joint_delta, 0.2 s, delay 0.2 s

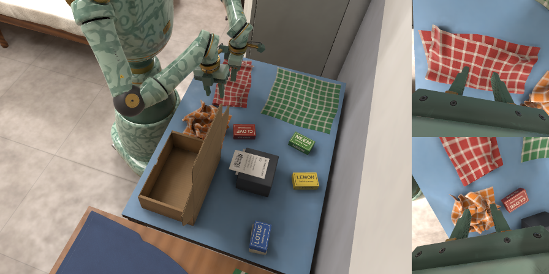R joints 38 34 -57 117 81 -123 15, 387 -151 119, 16 -1 -99, 99 0 16, 40. L joints 47 12 -70 84 80 -111 106, 408 28 51, -1 -1 -100, 10 -99 0, 46. Torso joints 398. Base. Camera 639 -946 1063, -19 53 -83, 94 34 0

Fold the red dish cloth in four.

L483488494460457548455500 B500500500
